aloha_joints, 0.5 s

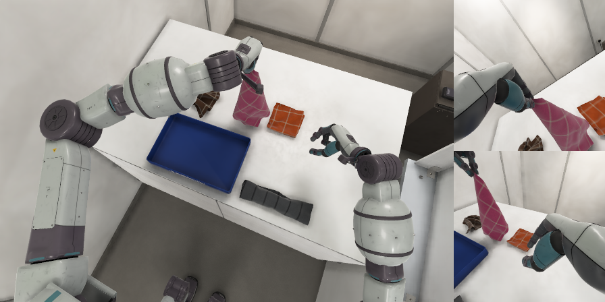R joints 82 42 -38 91 77 -67 24, 844 -177 985, -12 51 -85, 96 27 3, 13, tips 22 34 154, 23 81 155, 9 54 93. L joints 122 36 -79 91 45 -76 58, 933 129 1151, 29 8 -95, -96 -3 -29, 0, tips 21 -50 154, 26 -68 156, 9 -56 78. Torso joints 406. Base. Camera 404 -83 1847, 30 20 -93, 45 -89 -4
[2.135, 0.629, -1.376, 1.592, 0.789, -1.321, 1.007, 0.00, 0.021, -0.050, 0.154, 0.026, -0.068, 0.156, 0.009, -0.056, 0.078, 1.436, 0.738, -0.656, 1.581, 1.350, -1.162, 0.424, 0.11, 0.022, 0.034, 0.154, 0.023, 0.081, 0.155, 0.009, 0.054, 0.093, 0.406, 0.000, 0.000, 0.000]

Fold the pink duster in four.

[2.135, 0.627, -1.375, 1.589, 0.792, -1.321, 1.005, 0.00, 0.023, -0.071, 0.146, 0.028, -0.047, 0.148, 0.009, -0.056, 0.078, 1.435, 0.738, -0.657, 1.581, 1.350, -1.162, 0.425, 0.11, 0.022, 0.034, 0.154, 0.023, 0.082, 0.155, 0.008, 0.055, 0.093, 0.406, 0.000, 0.000, 0.000]
